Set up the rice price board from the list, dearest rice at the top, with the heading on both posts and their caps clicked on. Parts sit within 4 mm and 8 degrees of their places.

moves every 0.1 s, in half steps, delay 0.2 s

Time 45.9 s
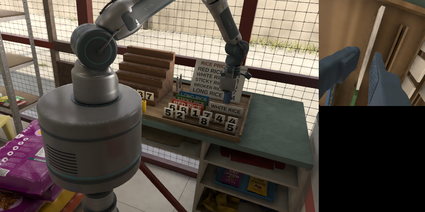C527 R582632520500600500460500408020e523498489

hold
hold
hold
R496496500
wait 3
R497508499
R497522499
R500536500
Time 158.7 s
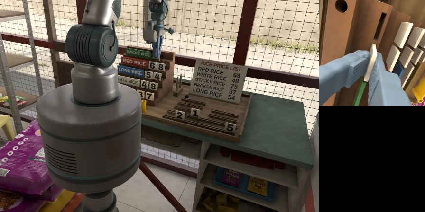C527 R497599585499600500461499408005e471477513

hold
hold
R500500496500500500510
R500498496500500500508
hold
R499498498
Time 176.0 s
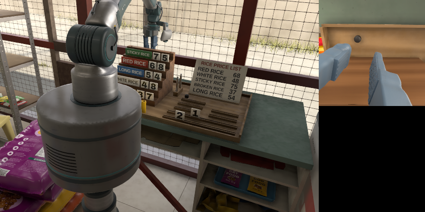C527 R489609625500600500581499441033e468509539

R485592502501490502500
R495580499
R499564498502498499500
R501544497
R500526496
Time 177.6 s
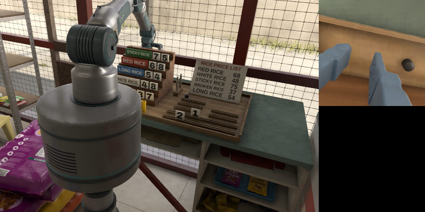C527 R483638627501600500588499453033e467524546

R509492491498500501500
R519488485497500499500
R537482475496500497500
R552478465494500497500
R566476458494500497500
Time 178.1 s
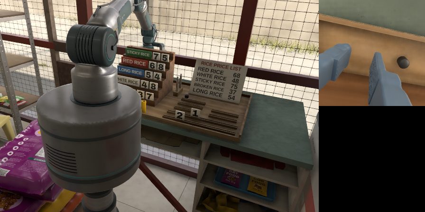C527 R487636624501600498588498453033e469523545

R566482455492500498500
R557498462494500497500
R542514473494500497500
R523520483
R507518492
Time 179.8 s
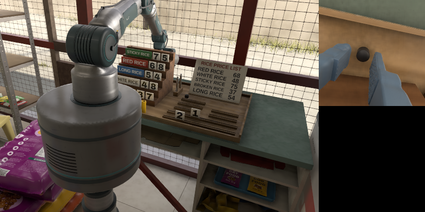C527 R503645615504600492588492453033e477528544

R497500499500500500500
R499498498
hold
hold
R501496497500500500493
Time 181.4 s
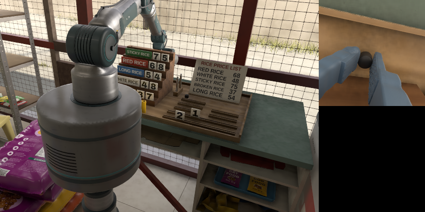C527 R502640615505600492588492453020e476521542

R499384498
R501384497
R501384497
R500384496
R499386485500504500500
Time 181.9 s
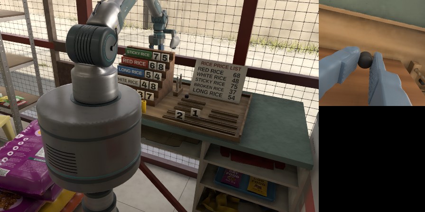C527 R502611615505600492588492453020e474505536

R496392468500508500500
R491414439500516500500
R488440412498524501500
R488472394498530501500
R487496387498532501500
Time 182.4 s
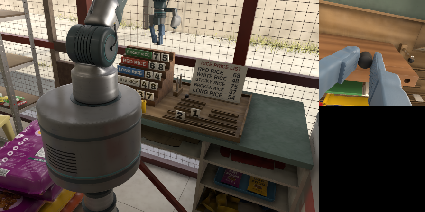C527 R501585606504600492584492446020e471486523

R486516384498532501500
R486524387497532500500
R490528391497534500500
R496530397499536499500
R502532407500538500500
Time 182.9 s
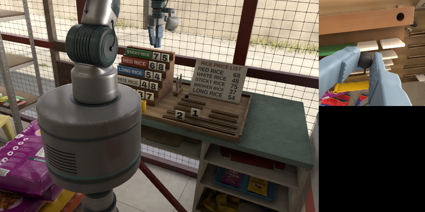C527 R498587578502600491565492424020e469471506

R508530421499538502500
R515530439497538501500
R519530452498538499500
R526532463500538500500
R530530474500536500500
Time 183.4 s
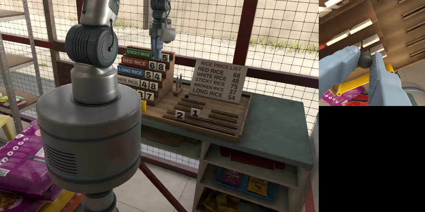C527 R500596557498600491535492407020e471467499

R535530484500536500500
R536532490500538498500
R537532492500538498500
R536534491500538500500
R538542493500538500500
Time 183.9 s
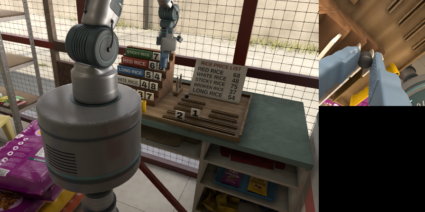C527 R509605552495600492501492400020e479471501

R537554492500538498500
R533574494500534498500
R530592495500530500500
R520602496500522500500
R512600498501512497500
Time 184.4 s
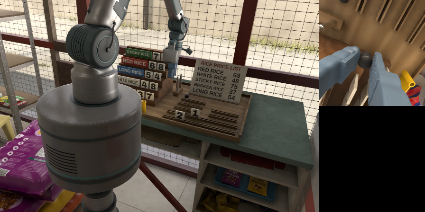C527 R518620551493599493469491405020e491482508

R503586497
R499568498
R497546499502500499500
R497530499
R497512499
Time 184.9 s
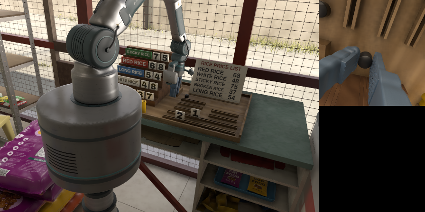C527 R521643550492600494461492408020e498496517

hold
hold
hold
R499498498
R497500499
hold
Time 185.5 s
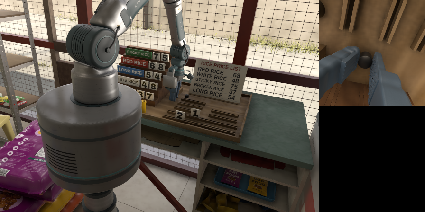C527 R521646550492600495461492408020e499497518

hold
hold
R498500501
R498502501
R497506499
R499506498
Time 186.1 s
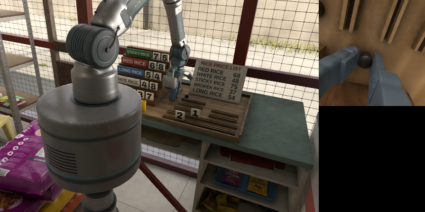C527 R521647551492600494461492408020e499498518

R499508498
R499510498
R497498499
hold
hold
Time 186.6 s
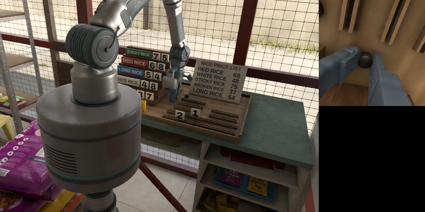C527 R521648551493600495461492408020e499499518

hold
hold
hold
R499498498500500500510
hold
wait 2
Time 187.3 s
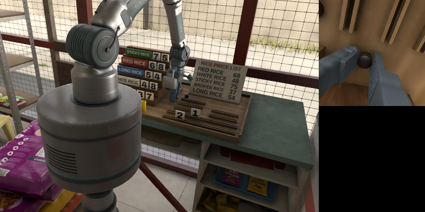C527 R521647551492600495461492408030e499498518

R497494499
R497482497
R496466495
R498446496
R501428502500500500494
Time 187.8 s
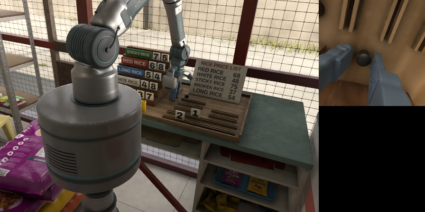C527 R520645550492600495461492408030e498496517

R503410512
R507404521
R514406537502500499500
R521416554504500498500
R527432571506500498500
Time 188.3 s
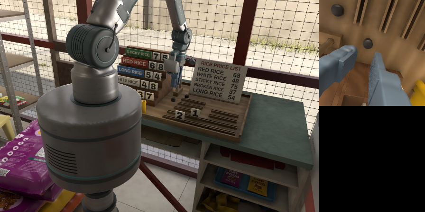C527 R523623555493600495461493408024e492484509

R533448581505500496500
R534464583505500496500
R532478580506502498500
R525500563506500498500
R517516543505500498500
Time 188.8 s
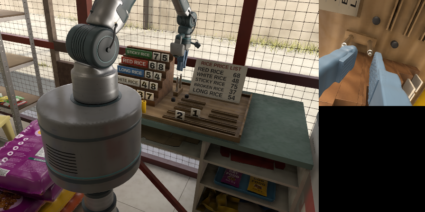C527 R531611575495600499460497408024e491487513

R507522521
R502516506
R499508498
hold
hold
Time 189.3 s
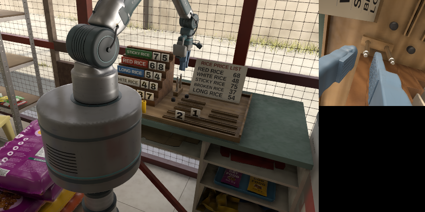C527 R533615581496600501461500408024e493492517

hold
R497506499
R497518499
R496534502
R497542503
R499542503
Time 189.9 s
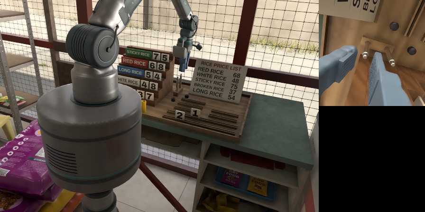C527 R533618581496600501460500408024e494494518

R501536502
R500526500
R498518501
R498508501
hold
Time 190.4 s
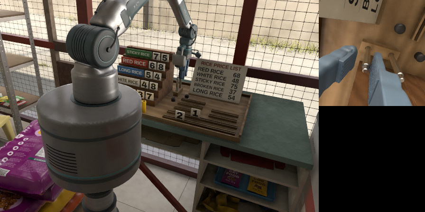C527 R534628582496600501460500408024e496500522

hold
R498496496500500500483
hold
hold
hold
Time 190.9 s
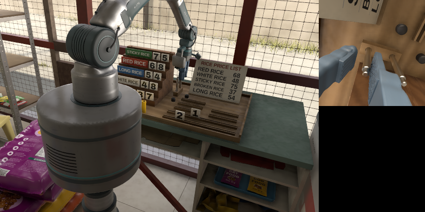C527 R534629582496600501460500408018e496500522

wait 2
R497496499
R497484499
R497468499
R497444499
R499424498
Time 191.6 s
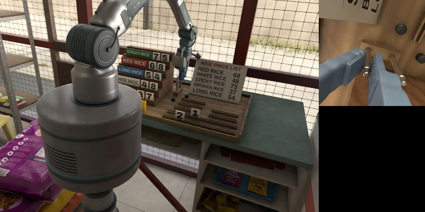C527 R533627582496600501460500408011e496499521

R499404498
R497394499
R497388499
R497386499
R496386500
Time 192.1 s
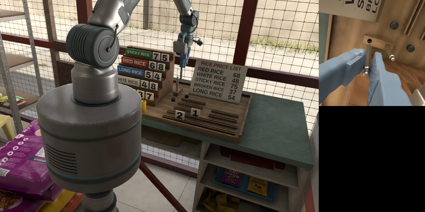C527 R533605582496600502460500408011e490487514

R489388500
R473394503
R453402507
R428422514
R409444520
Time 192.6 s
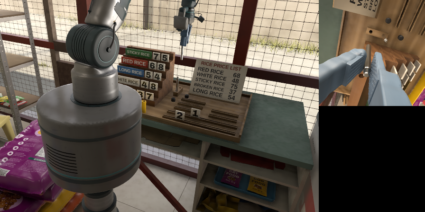C527 R530577583496600502460500408011e483476506

R397468523
R393484525
R393490530
R395492535499500503500
R398492542
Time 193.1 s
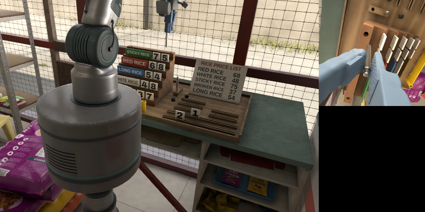C527 R506566589497600501460500408011e470471505

R401492548
R403490552
R406490554
R411496556
R419504553
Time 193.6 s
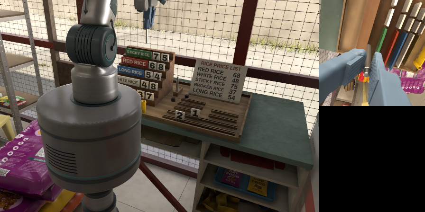C527 R479564601496600500460499408011e460474512

R437518541499500503500
R457528527
R480530513
R494522501
R500512496
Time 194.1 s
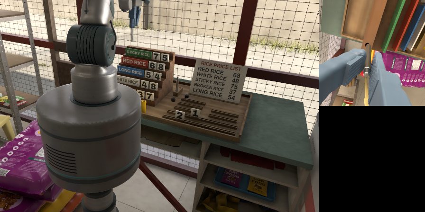C527 R462569613496600499460498408011e455481521

hold
hold
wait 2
R502496495
R504494494
hold
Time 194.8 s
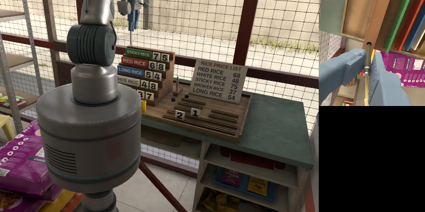C527 R462572613495600500460498408011e455481521

hold
hold
R501498497
R501502497
R501506497
R501508497
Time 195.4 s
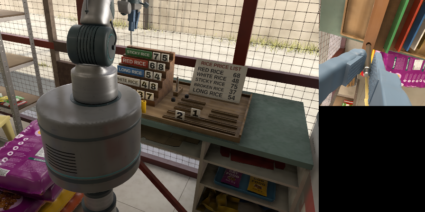C527 R462572613495600500460498408011e455481521

R500508496
R502508495
R500508496
R501508497
R501506497
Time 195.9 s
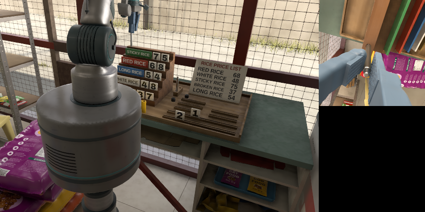C527 R462575613495600500460498408011e455481522

R501506497
R501508497
R501508497
R500508496
R500508496
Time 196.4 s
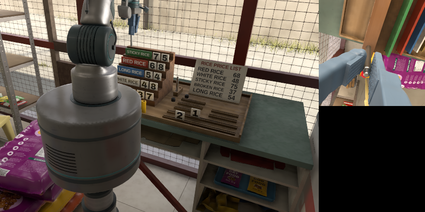C527 R462577613495600500460498408011e455482523

R501508497
R501506497
R501506497
R500508496
R500508496
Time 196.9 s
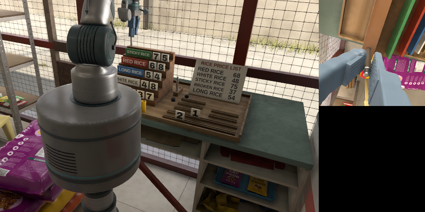C527 R462580613495600500460498408011e455483523

hold
hold
R501498497500500500511
hold
hold
hold
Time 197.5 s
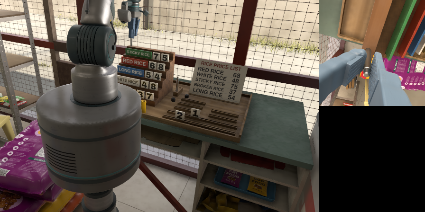C527 R462581613495600500460498408020e455483524

R503494497
R502484495
R499470494
R499446494
R507432490
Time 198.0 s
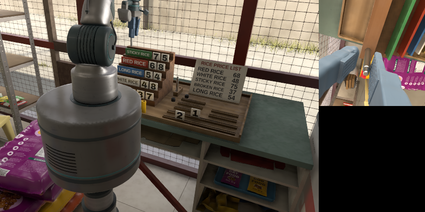C527 R462579612495600500460498408022e455482523

R533448466
R561478440500500500503
R576506425
R578522424502500499500
R577532427
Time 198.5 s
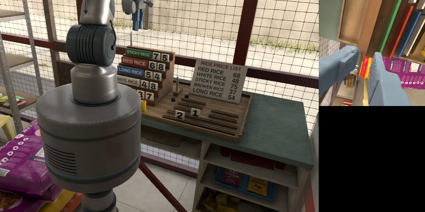C527 R473570603495600500460498408025e459474513

R579532431
R582532433
R586532436
R587532440
R590532446501500497500
